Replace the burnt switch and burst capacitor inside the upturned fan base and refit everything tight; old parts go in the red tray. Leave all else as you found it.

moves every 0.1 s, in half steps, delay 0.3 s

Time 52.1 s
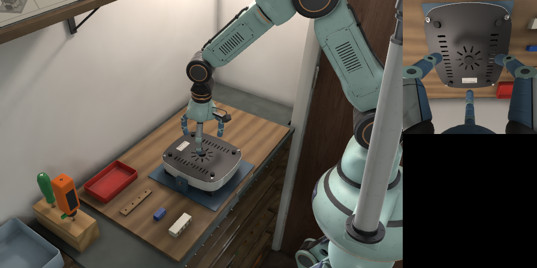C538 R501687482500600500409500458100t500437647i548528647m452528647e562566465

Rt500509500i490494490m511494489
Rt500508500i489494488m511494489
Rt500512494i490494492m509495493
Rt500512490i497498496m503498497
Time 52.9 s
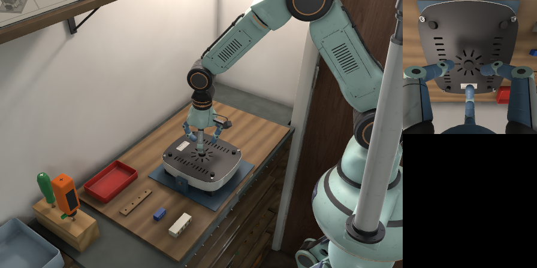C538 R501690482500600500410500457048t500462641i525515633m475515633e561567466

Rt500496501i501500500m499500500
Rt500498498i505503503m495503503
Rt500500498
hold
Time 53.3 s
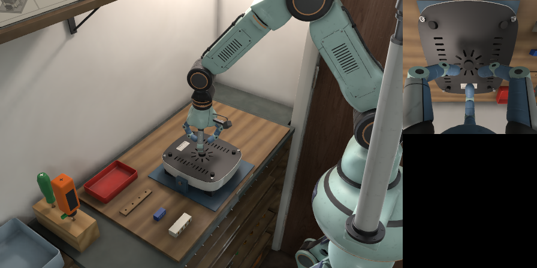C538 R501690482500600500409500457030t500473635i518511630m482510630e561567466

R499500502
hold
hold
hold
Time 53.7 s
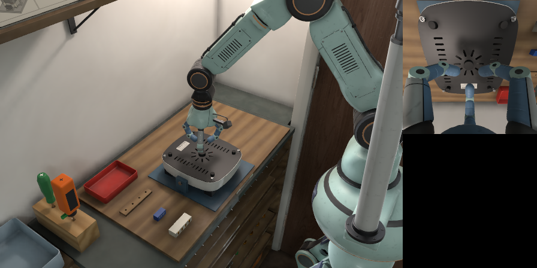C538 R501690482500600500409500457037t500473632i523513633m477513633e561567466

R500520500
R501538503
R500544504
R501540503
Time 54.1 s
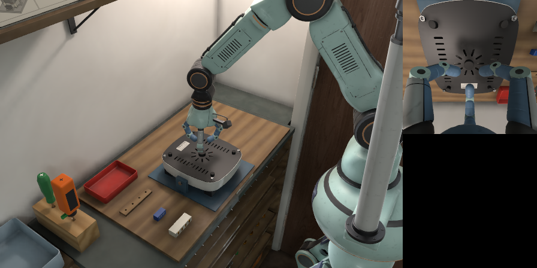C538 R501691482500600500409500457037t500473632i523513633m477513633e560568466

R502532501502498501500
R502524501
R500512500500500500500
hold
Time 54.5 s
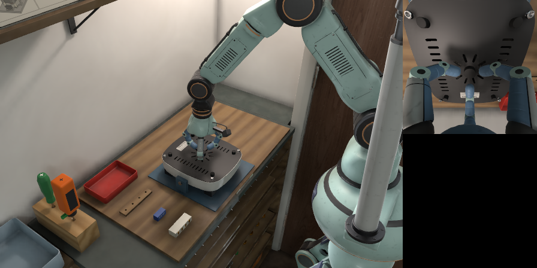C538 R501700483500600500410500457037t500473632i523513633m477513633e556571468

hold
hold
Rt500513500i489494500m510494500
hold
Rt500511500i490494499m510494499
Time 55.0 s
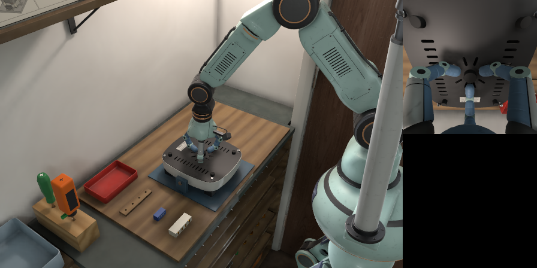C538 R501701483500600500410500457037t500473632i523513633m477513633e555572468

Rt500503496i492495493m508495493
Rt500512488i480488480m519489481
Rt500520481i472483468m527485469
Rt500519486i475486475m525487477
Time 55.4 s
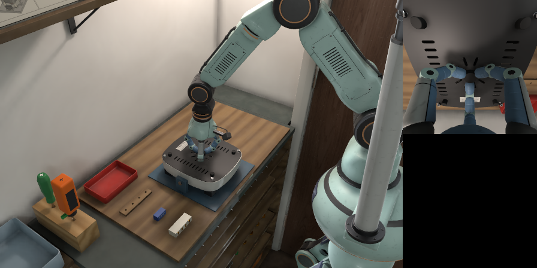C538 R501701483500600500410500457019t500483633i515509634m485508633e555572468

Rt500515489i479488480m521489482
Ri479488481m520489483
hold
hold
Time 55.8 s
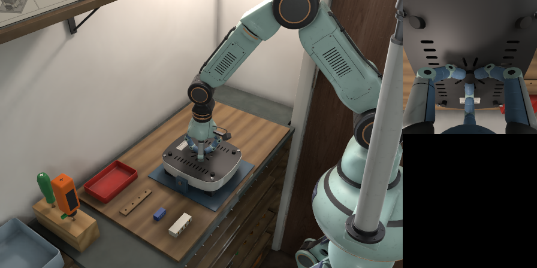C538 R501701483500600500410500457018t500483631i515509632m485508631e555572468

R500492500
R500486500
R500482500
R500480500
R500476500t500516488i478486479m522489481
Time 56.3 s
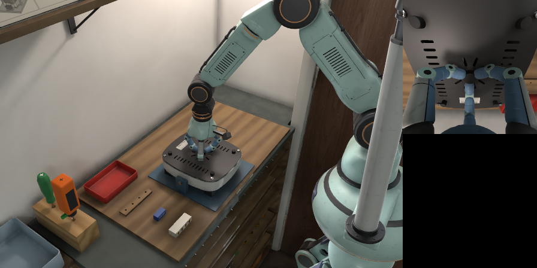C538 R501700483500600500410500457018t500483631i515509632m485508631e555572468

R500472500t500518486i476485475m524487477
R500480500t500520483i473484471m526486473
R498490499t500521482i472483469m527485471
Rm527485472
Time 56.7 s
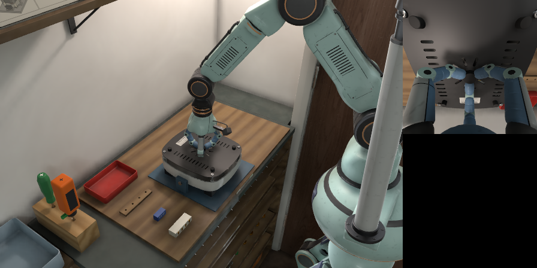C538 R501695483500600500410500457018t500483631i515509632m485508631e559569467

R500498500
hold
hold
hold
hold
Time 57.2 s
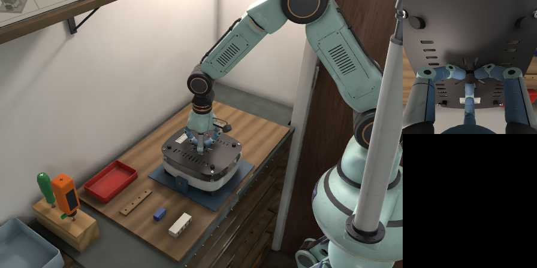C538 R501694483500600500410500457018t500483631i515509632m485508631e559569467

hold
R502488511
R503478527
R505482553
R505494577
R506500595
R506500601
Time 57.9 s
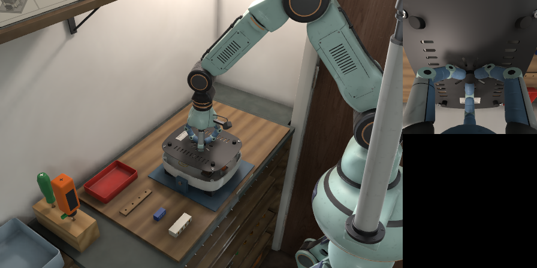C538 R502691486500600500410500457018t500483631i515509632m485508631e561568469

R508498602
R508500602
R507500604
R507500604
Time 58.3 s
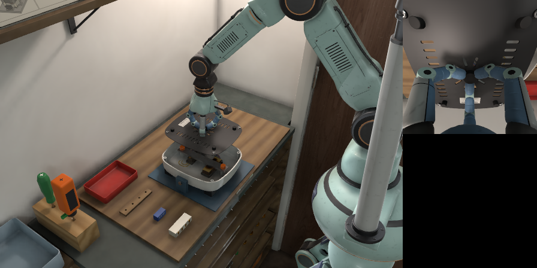C538 R503691507500600499410500457018t500483631i515509632m485508631e561571478

R508498602
R508498602
R508502602
R507506597
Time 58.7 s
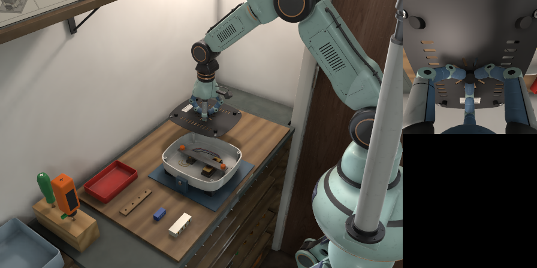C538 R505691529500600499410500457018t500483631i515509632m485508631e560577489

R506524584
R505544564
R503562537
R501568515
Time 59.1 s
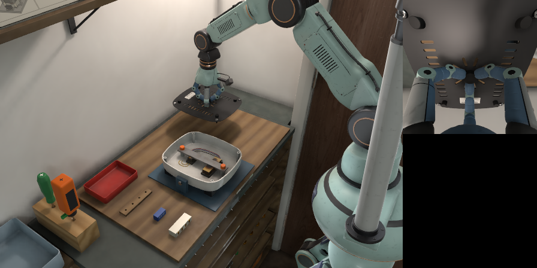C538 R506692550500600499410500457018t500483631i515509632m485508631e560587499

R499570504
R500568500
R501558498
R501546498
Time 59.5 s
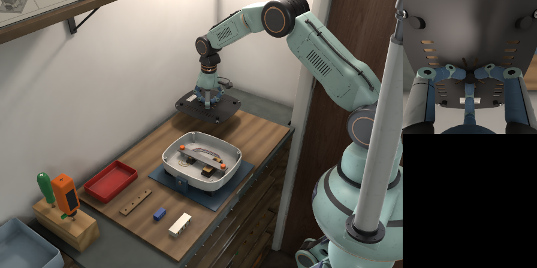C538 R507705557500600499410500457018t500483631i515509632m485508631e556596505

R500532500i473482469
R500520500
R500514500
R501514498
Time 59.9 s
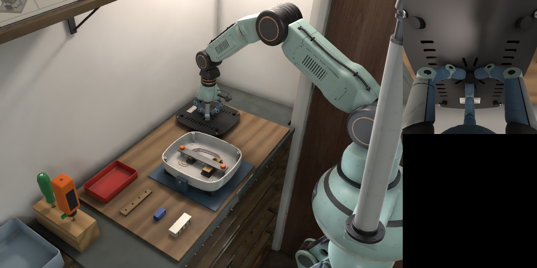C538 R507717557500600500410500457018t500483631i515509632m485508631e554602508

R500510500
hold
hold
hold
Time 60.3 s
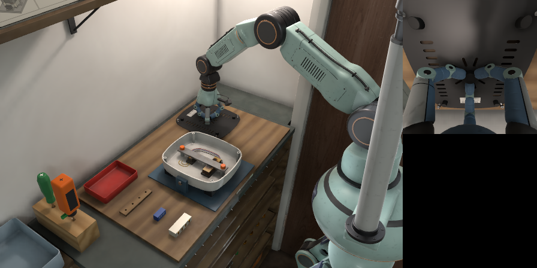C538 R507720557500600500410500457018t500483631i515509632m485508631e554604508

hold
R500504500t500511492i484489487m516491488
R500500500t500499500i499500500m501500500
Rt500498500i501501500m498501500
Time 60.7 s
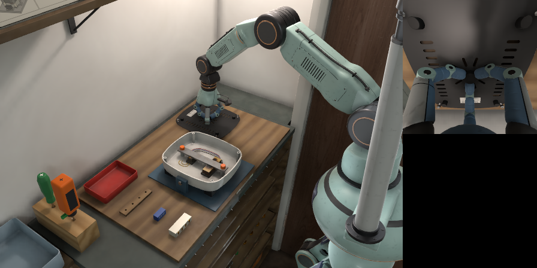C538 R507720557500600500410500457018t500483631i515509632m485508631e554604508

Rt500496500i503502500m496502500
Rt500493500i506504500m494504500
R500496500t500494501i506504501m494504501
R500474500i506503501m497502501
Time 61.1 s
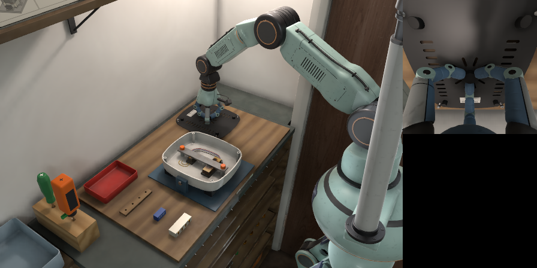C538 R507720557500600500410500457021t500481631i516509632m484509632e554604508

R500446500i502501500
R501422498
R500410494i499499500
R502410479
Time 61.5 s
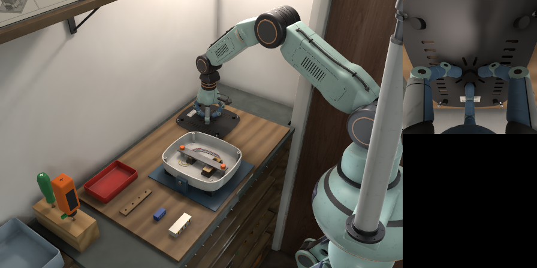C538 R507716557500600500410500457035t500475632i523513633m478512632e555600507

R504420461
R508444441
R510468424
R511488416
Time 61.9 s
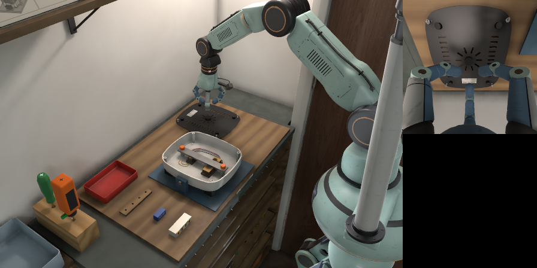C538 R507697554499600500410500457034t500475632i522512633m478512633e559587500

R512498413
R512502413
R512502413
R512504413
